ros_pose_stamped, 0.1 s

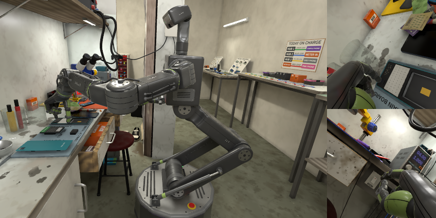R 283 -447 637, 71 5 -70, 70 5 71, 0, tips 33 78 95, 29 110 121, 6 40 64, -10 38 59, -22 38 54. L 567 194 764, 1 0 -100, -86 51 -1, 47, tips 13 -5 123, 15 -90 124, 6 -43 74, -10 -40 66, -21 -39 60. Base. Camera 168 978 1071, -7 -95 -30, -100 5 5
right_pose: {position: {x: 0.2832, y: -0.4474, z: 0.6365}, orientation: {x: 0.627, y: 0.677, z: 0.282, w: 0.262}}
right_gripper: {position: 0.0000}
right_thumb: {thumb_x: 0.0330, thumb_y: 0.0781, thumb_z: 0.0947}
right_index: {index_x: 0.0286, index_y: 0.1099, index_z: 0.1213}
right_middle: {middle_x: 0.0055, middle_y: 0.0401, middle_z: 0.0641}
right_ring: {ring_x: -0.0100, ring_y: 0.0378, ring_z: 0.0585}
right_little: {little_x: -0.0221, little_y: 0.0376, little_z: 0.0543}
left_pose: {position: {x: 0.5674, y: 0.1943, z: 0.7640}, orientation: {x: -0.496, y: 0.868, z: -0.001, w: 0.006}}
left_gripper: {position: 0.0470}
left_thumb: {thumb_x: 0.0134, thumb_y: -0.0046, thumb_z: 0.1233}
left_index: {index_x: 0.0147, index_y: -0.0898, index_z: 0.1238}
left_middle: {middle_x: 0.0061, middle_y: -0.0434, middle_z: 0.0740}
left_ring: {ring_x: -0.0100, ring_y: -0.0401, ring_z: 0.0662}
left_little: {little_x: -0.0214, little_y: -0.0393, little_z: 0.0597}
base: {forward: 0.0000, left: 0.0000, turn_left: 0.000}

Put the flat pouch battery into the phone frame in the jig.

right_pose: {position: {x: 0.2835, y: -0.4476, z: 0.6362}, orientation: {x: 0.627, y: 0.677, z: 0.282, w: 0.261}}
right_thumb: {thumb_x: 0.0332, thumb_y: 0.0776, thumb_z: 0.0948}
right_index: {index_x: 0.0291, index_y: 0.1098, index_z: 0.1216}
right_middle: {middle_x: 0.0055, middle_y: 0.0397, middle_z: 0.0646}
right_ring: {ring_x: -0.0101, ring_y: 0.0378, ring_z: 0.0584}
right_little: {little_x: -0.0219, little_y: 0.0375, little_z: 0.0542}
left_pose: {position: {x: 0.5670, y: 0.2068, z: 0.7657}, orientation: {x: -0.426, y: 0.905, z: -0.002, w: 0.006}}
left_thumb: {thumb_x: 0.0141, thumb_y: -0.0041, thumb_z: 0.1232}
left_index: {index_x: 0.0147, index_y: -0.0896, index_z: 0.1238}
left_middle: {middle_x: 0.0062, middle_y: -0.0434, middle_z: 0.0745}
left_ring: {ring_x: -0.0100, ring_y: -0.0402, ring_z: 0.0666}
left_little: {little_x: -0.0210, little_y: -0.0393, little_z: 0.0600}
